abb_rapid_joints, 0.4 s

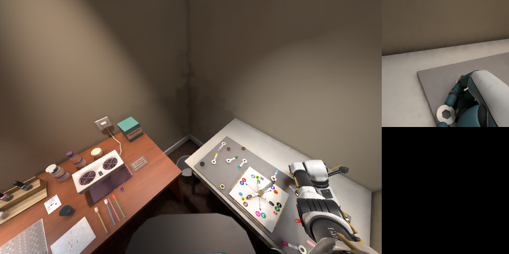R joints 22 37 34 0 -90 164, 237 -687 785, 0 -42 -91, -100 0 0, 13, tips 17 26 106, 18 65 107, 6 44 71, -10 40 64, -21 39 57. Torso joints 411. Base. Camera 76 -8 1516, 70 -1 -71, -2 -100 0
MoveAbsJ [22.3,36.6,34.4,-0.5,-90.2,164.1], vmax, fine, tool0;
g_MoveTo 13.3;
Set_thumb [17.3,26.2,106.0];
Set_index [17.9,65.1,107.2];
Set_middle [6.4,43.7,71.3];
Set_ring [-9.6,40.0,63.7];
Set_little [-21.0,39.0,57.3];
Set_torso [411.4];
Set_base [0.0,0.0,0.0];

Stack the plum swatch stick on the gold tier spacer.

MoveAbsJ [20.5,37.4,38.4,0.9,-92.7,164.0], vmax, fine, tool0;
g_MoveTo 0.0;
Set_thumb [17.9,29.4,105.0];
Set_index [18.2,60.9,106.2];
Set_middle [6.5,43.8,66.7];
Set_ring [-9.6,39.9,58.9];
Set_little [-20.5,39.4,54.5];
